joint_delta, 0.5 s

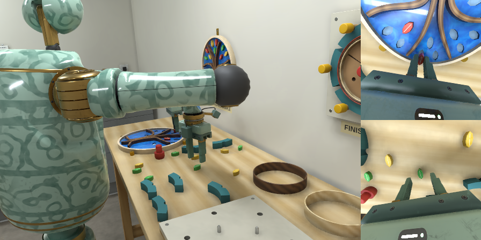R joints 98 40 -104 115 -123 93 44, 423 -156 48, 0 0 -100, 7 -100 0, 48. L joints 91 31 -93 79 112 -95 59, 571 177 44, 6 -2 -100, 32 95 0, 15. Torso joints 326. Base. Camera -104 -859 416, 54 80 -26, 81 -58 -8

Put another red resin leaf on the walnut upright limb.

R466491489482477473511482 L479497499492477520490485 B500500500
